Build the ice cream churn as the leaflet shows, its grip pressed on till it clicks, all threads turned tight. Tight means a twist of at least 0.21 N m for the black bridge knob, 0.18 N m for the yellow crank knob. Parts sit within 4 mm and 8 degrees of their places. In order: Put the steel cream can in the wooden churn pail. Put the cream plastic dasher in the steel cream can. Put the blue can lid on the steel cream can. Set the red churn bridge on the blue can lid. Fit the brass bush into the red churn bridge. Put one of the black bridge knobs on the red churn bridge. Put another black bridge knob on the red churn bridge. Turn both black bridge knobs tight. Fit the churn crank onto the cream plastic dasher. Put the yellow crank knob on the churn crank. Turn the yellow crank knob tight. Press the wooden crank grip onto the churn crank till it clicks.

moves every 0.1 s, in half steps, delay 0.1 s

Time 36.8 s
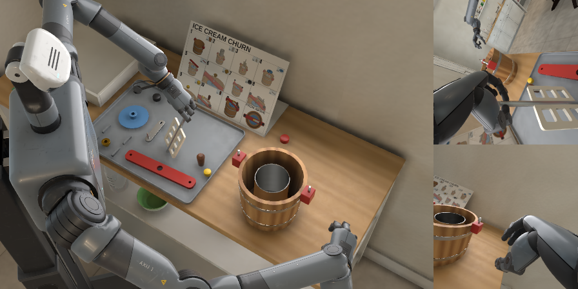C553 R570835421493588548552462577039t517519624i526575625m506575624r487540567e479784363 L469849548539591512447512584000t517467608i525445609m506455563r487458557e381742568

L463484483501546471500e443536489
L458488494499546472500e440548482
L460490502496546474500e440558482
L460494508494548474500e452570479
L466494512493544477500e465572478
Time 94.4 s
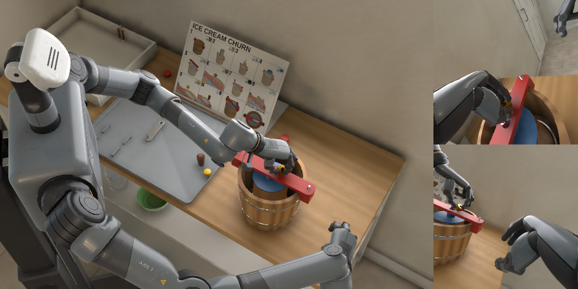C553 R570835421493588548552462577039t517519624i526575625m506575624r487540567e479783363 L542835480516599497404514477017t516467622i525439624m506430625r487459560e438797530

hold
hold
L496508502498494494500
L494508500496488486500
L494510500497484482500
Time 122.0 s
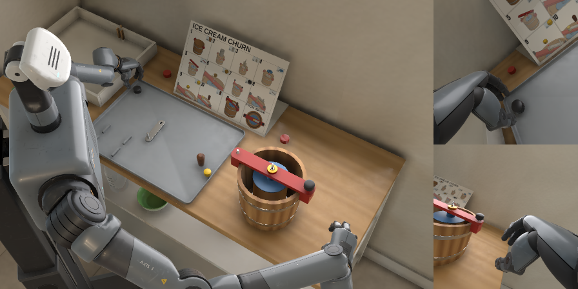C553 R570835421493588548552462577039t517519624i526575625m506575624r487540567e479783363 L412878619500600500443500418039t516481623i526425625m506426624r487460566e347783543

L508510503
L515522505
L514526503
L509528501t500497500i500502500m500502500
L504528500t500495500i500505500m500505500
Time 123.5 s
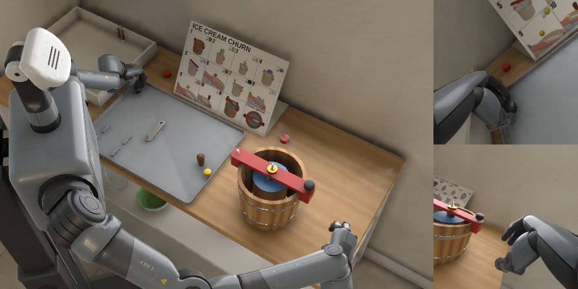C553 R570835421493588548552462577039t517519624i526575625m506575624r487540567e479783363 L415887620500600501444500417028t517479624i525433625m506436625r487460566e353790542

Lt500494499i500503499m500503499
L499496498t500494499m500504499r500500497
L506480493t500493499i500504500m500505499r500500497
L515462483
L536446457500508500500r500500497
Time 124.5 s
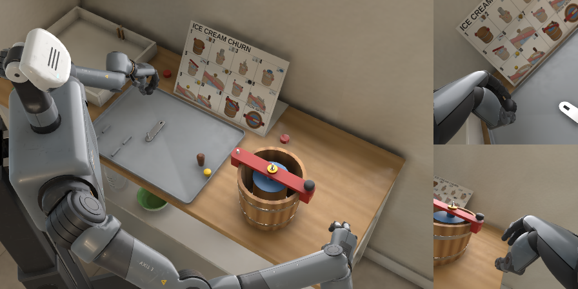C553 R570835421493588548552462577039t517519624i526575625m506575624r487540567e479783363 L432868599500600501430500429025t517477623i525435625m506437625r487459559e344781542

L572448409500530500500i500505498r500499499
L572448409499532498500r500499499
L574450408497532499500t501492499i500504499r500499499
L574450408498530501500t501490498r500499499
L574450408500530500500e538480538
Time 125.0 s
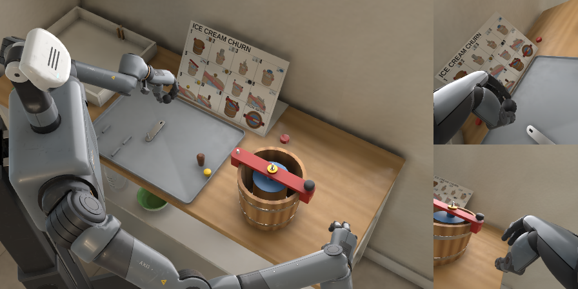C553 R570835421493588548552462577039t517519624i526575625m506575624r487540567e479783363 L450856576500600501413500450025t516477623i525435624m506437625r487458557e346775547

L575452410499532498500e546482542
L575454410497532499500
L574454408497532499500
L575454406500532500500
L576456407500532500500
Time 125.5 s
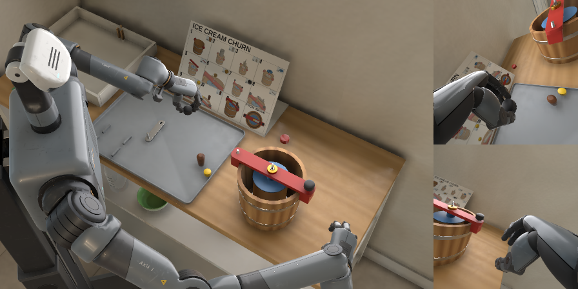C553 R570835421493588548552462577039t517519624i526575625m506575624r487540567e479784363 L472842548500600501402500480025t516477623i525435625m506436625r486457556e359772557

L578458407497532499500
L577460405497534499500
L577462405499534498500
L579466404500534500500
L580470401500534500500
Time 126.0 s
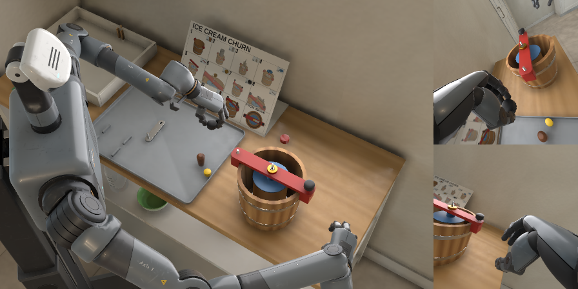C553 R570835421493588548552462577039t517519624i526575625m506575624r487540567e479784363 L493831523500600501401500511025t516477623i525435625m506436625r486457556e383778563

L577476405499532498500
L566496418499524498500
L548514439499514498500
L525514466499506498500
hold
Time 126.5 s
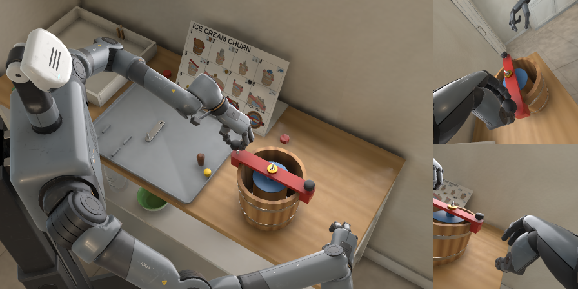C553 R571835421493588548552462577039t517519624i526575625m506575624r487540567e479784363 L510830501500600501406500533025t516477623i525435625m506436625r486457556e409787557

Lt501492498
Lt501493499i500503499m500504499
L501500502
Lt500493499
L503502501r500500501
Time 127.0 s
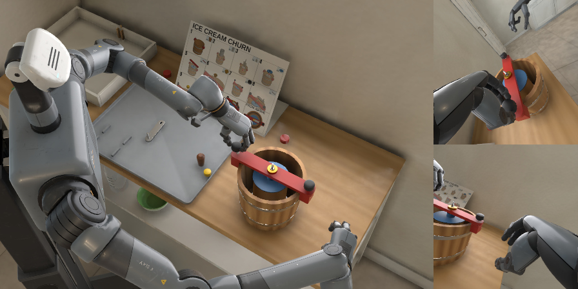C553 R570835421493588548552462577039t517519624i526575625m506575624r487540567e479784363 L510830501501600500406501533025t517477623i525435624m506436625r486457556e410788556

L504504505
L505506507
L504510505
L503512501
L500514500
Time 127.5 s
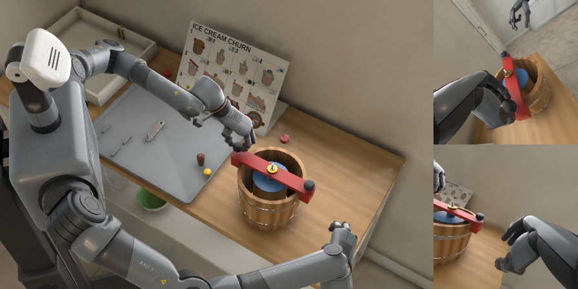C553 R570835421493588548552462577039t517519624i526575625m506575624r487540567e479784363 L511832502501600500406501533025t516477623i525435624m506436625r486457557e410788556

L500512500
hold
hold
hold
R495482528495494498500t500498500i500502500m500502500 L497502499
R489464561488486496500 L496502500498506501500
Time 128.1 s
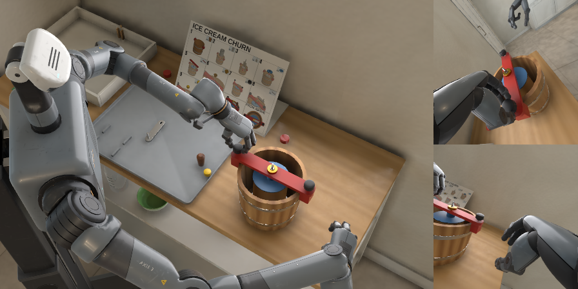C553 R570835421493588548552462577039t517519624i526575625m506575624r487540567e479784363 L511834502501600500406501533025t516477623i525435624m506436625r486457557e410789555

R484454587480478493500 L496502502499536503500
R480456602475472491500 L497502503501568502500
R480464612470466491500e537460558 L497502503501584502500
R478474613467464488500e542456575 L497502503499584503500t501495499
R475486612467462483500e537462589 L497500503498556501500t500499500i500502500m500502499
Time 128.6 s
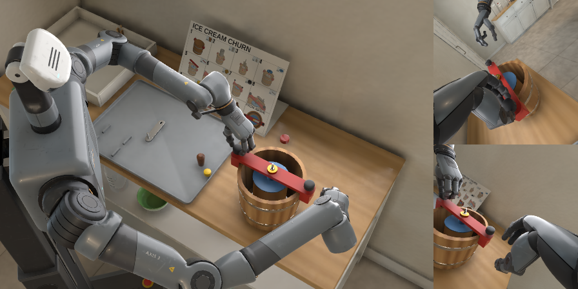C553 R566825443491596528531476592043t517517624i526576625m506577624r487540567e485777371 L511834502500600501427500569025t516476623i525434625m506436625r486457557e415781559

R474498608469460483500e526466600 L497500503500520500500t499502500i500501500m500500499e507506495
R479512585475470487500 L499500503500466500500t499502500i500499500m500499500e475536491
R485524558483480490500 L498500501500422500500t499503500i500499500m500498500
R490532528491490495500 L499498498499400498500t500503500i500498500m500498500e453556481
R497534508 L500496496501394497500t500504500i500497500m500497500
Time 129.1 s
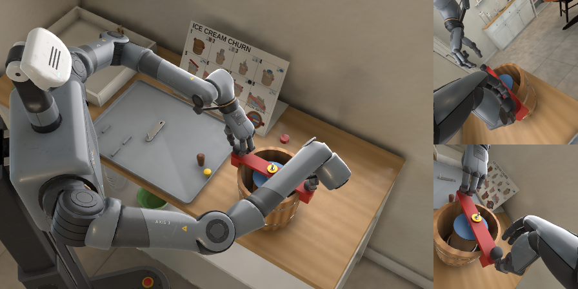C553 R561827467499600501500499600043t517517624i526576625m506577624r487540567e491770394 L510835502499600500425499567030t516478623i525431625m506433625r486457557e414783558

R501540497 L503496497501390497500t500502500i500498499
R501540497 L504494498501388497500t499500500
R502528499 L504496498501386497500t500499500i500499500m500496500r500501504
L502496499501386497500t500498500m500497499r500501505
L502496499501386497500i500499500r500501505e555544410
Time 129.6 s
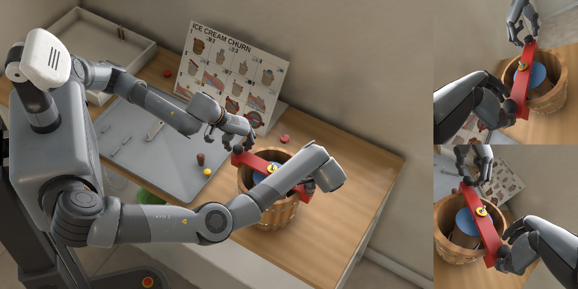C553 R561836468500600500499500600043t517517624i526576625m506577624r487540567e490772399 L511834502499600500404499472035t516481623i526429624m506430625r487458558e411802543

R499500498 L502496499502388499500t501499500r500501505
L501496497504420498500r500501504
L501498497504464498500r500501503
hold
L497500503500500500500r500500501
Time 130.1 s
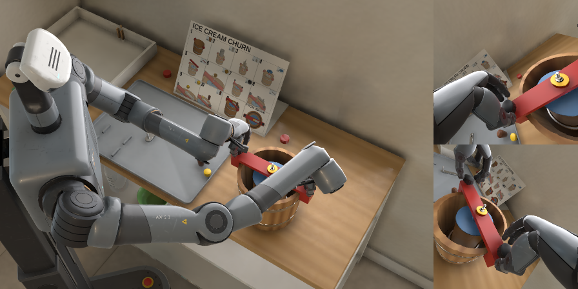C553 R561836467500600500499500600043t517517624i526576625m506577624r487540567e490772399 L511834502500600500452500413036t517480623i526428624m506428624r487459565e423810524

Lr500500501
hold
Rt500505500i500496500m500496500 L501498497t500496500i500503500m500503500
R504500498t500510500i499491500m500491500 Lt500495500i500504500m500505500
Rt500512500i499488500m500488500
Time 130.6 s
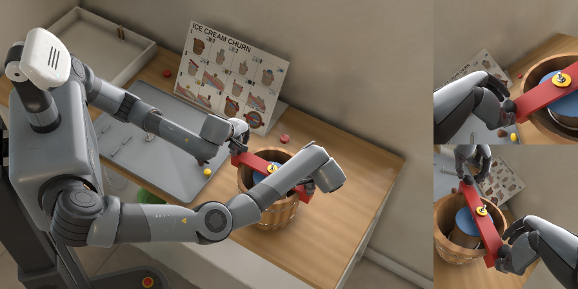C553 R561836468500600500499500600042t517518624i526576625m506576624r487540567e490772399 L511834502500600500452500413035t517479623i526428624m506428624r487460567e423810524

Rt500502500i500499500m500499500 Lt500501500i500504500m500505500
Rt500504498i500501499m500502499r500500498 Lt500501500i500504500m500504500
Rt500508497i500501499m500502499r500500497 Li500504500
R503500501499508498500m500499499r500500497 L501502502500508500500t500495499i500499500m500501499
R503498501499536498500t501510498i500497499m500496499r500500497 L500502500500536500500t501492499i500500499m500501499r500500497
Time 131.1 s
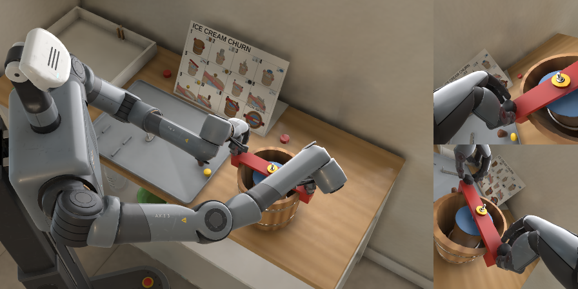C553 R561836467500600500499500600030t517524623i526569624m506570624r487540565e490771400 L511834502500600500452500413027t517478624i525435624m506434625r487460567e423810524

R503498501500562500500i500497500r500500497 L499500498500560500500t501494499i500499500e468484559
R499498503500574500500t500509499r500500497 L498500501500572500500r500500497
R500498504500580500500i500497500m500498500r500500497e482534451 L497502503499580503500t499495499m500502499r500500497
R502498504500584500500t501509499m500497500r500500497 L499502503499586503500t499494499i500501500m500503499r500500497
R503498503500592500500i500496499 L499504503498592501500t498493499m500504499r500500497
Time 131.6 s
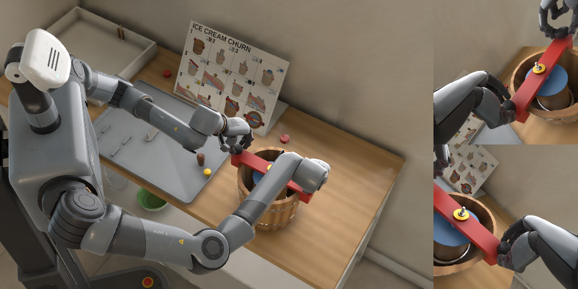C553 R561836467500600499551501586025t516527623i525568624m506568623r487540561e487779384 L511834502500600501414500449025t518475623i525434624m506434624r487460563e415805538

R503500503500600500500t502510497m500496499r500501498 L498504505498598501500t498492498i500502499r500500497
R503500503500606500500t502511497i500496499r500501498 L498504505498604501500t498491498i500502499m500504499
R503502503497610499500i500495499 L500506504498608501500r500499497
R503502501496610500500r500501499 L501506508498606501500m500505498
R503502501498608501500 L499506509499604503500
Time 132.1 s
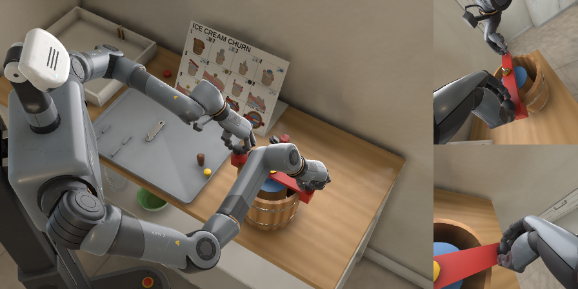C553 R561836467500600501599500511024t516527623i525567624m506567624r487541557e482788392 L510834501500600501408499539024t518475623i525435624m506434624r487459559e410789555

R502502499498586501500t501505499i500498500m500498500 L501506508498582501500t499496499i500501500m500503499
R500502500496548502500t501500500i500501500m500499500r500499500 L502504506498546501500t500501500i500501500m500501500r500501501
R500502500496494502500t500499500m500501500e506496493 L502504506498494501500t500501500i500499500m500499500e493514494
R502500499498438501500t500498500i500502500m500502500 L503504503500440500500t500502500i500499500m500498500e462548486
R501500497501404502500t500498500i500503500m500503500 L502502499500404500500t500503500i500499500m500498500
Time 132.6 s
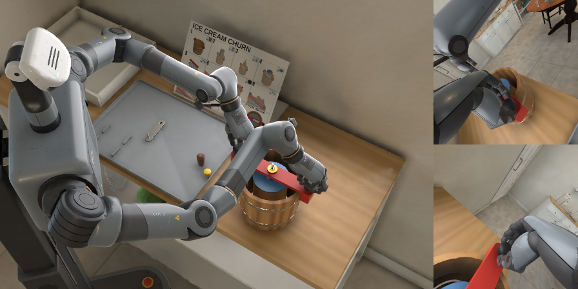C553 R562836468500600500591500458026t516525623i525568624m506568624r487541557e480786408 L510834502500600500440500580026t518475623i525433624m506433624r487459558e416781559

R500500496503392501500t500498500 L501498497500392500500i500499499m500497500
R500498496502390499500 L501496497501390497500
R499498498502390499500e516474435 L504498498501390497500m500499500
R500500500502394499500 L504498498501396497500i500499500m500499500r500500502
R502500499503404501500t500499500r500500504 L503500501502404499500t499501500i500498501m500499500r500500505
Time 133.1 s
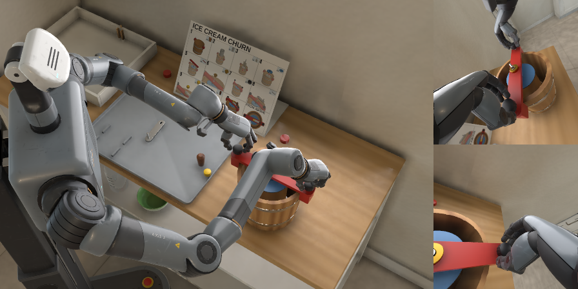C553 R561836468500600499586500550032t516523623i526571624m506571624r487541557e483786385 L510834502500600500400500498032t518478623i526430623m506429624r487460558e409798548

R502498499501412502500t500501500r500499510 L503498501502410499500t499500501i500497502m500500501r500500508
R500496500502418499500t501505500i500497500m500496500e525456529 L500498500502418499500t499496500i500502501m500503501
R499496503503422501500 L500498500502424499500t499500500i500504500
R499498503503426501500t501500500i500497500m500496500 L500498500502426499500i499506500m500505500
R497498503503446501500t499499500i500497501m500496501 L500500500502446499500t500501500i500505500m500505500e533508454
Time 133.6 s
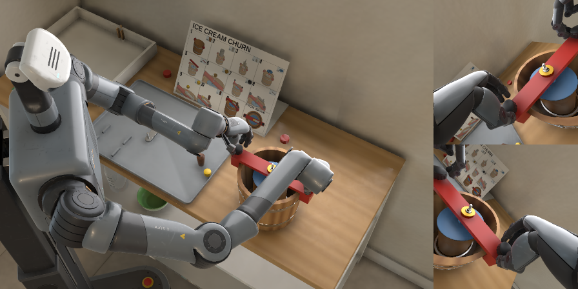C553 R561836467500600499523501597028t517524624i525569624m506568624r487540566e489775390 L511834502500600500432500427031t517478624i526431625m506431625r487460566e418810529

R497500503501474502500t499499500i500497501 L502500499500476500500t501495500i500501500m500501500
R501498502498512501500t500502500i500501500m500501500 L500500500500512500500t501491499i500501499m500502499r500500498
R500498500498548501500t500507499i500500499m500500499r500500499 L497500499500546500500t501489498i500501499m500502498r500500497
R499498498500566500500i500500499m500500499r500500497 L497500499500564500500t501491498
R498500501500574500500t501508498i500498499m500498499e486532434 L498500501500572500500t500491498r500500497
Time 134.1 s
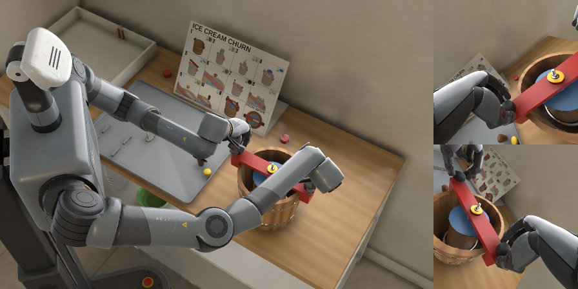C553 R562836467500600499515501599027t517523624i525567625m506566624r487540567e490773393 L511834502500600500438500421025t518476624i525435624m506434624r487460565e420810527

R500500504500580500500t502507498i500496499m500497498r500500497 L499502503500578500500i500502499m500504498r500500497e460468571
R500500504500584500500t502508498m500496498r500500497 L500502504500584500500
R502500504500592500500t502509498i500496499m500496499r500500497 L500502504498592501500t499492498m500504499r500500497
R502500504499600498500i500495499r500500497 L500502504498600501500
R502500504499606498500r500500497 L498504505500604500500r500499497
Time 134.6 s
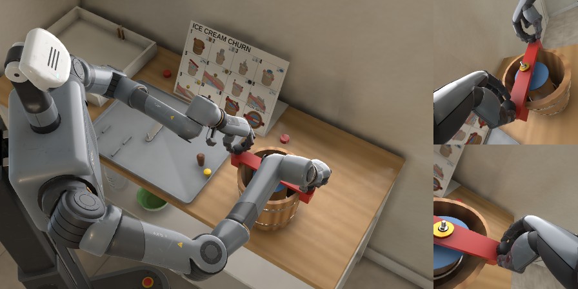C553 R561836467499600500579501561025t516526623i525567624m506566624r487540562e485781383 L511834502500600500401500484024t518475623i525435623m506434623r487460561e410801545

R502500504497610499500t502509498m500496499 L498504505498608501500
R501502502498610501500r500501497 L500506506499608503500i500502500r500499498
R501502502498606501500i500496499r500501498 L501506508499604503500t498493499e545442525
R501502502497576499500t501504500i500498500m500499500r500500499 L501504508498574501500t499497500i500501500m500502500e537470506
R501502502496538500500t500499500i500501500m500501500r500499502 L502504506498536501500t500501500i500500499m500499500r500500501
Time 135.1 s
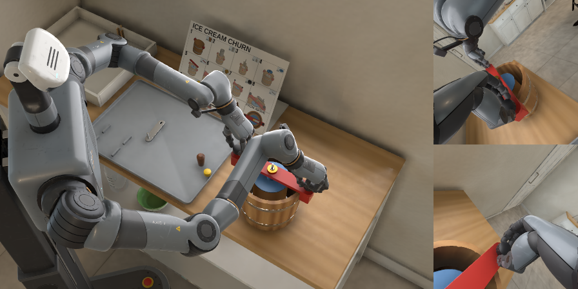C553 R562836467500600501595501468024t516526623i525567624m506565624r487541558e482786403 L510834501500600501432499573024t518474623i525434624m506434624r487458557e415783558

R501500502498484501500t500499500 L502504506500482500500t500501500i500499500
R503500501500430500500t500498500i500502500m500502500 L503504503500432500500t500502500i500499500m500498500
R502500499500400500500t500498500i500502500m500502500e511510398 L502502499500402500500t500502500i500499500m500498500
R499498498500390500500t500497500i500503500m500503500 L500498496499392498500t500502500m500498500
R499498498500388500500 L501496497501390497500
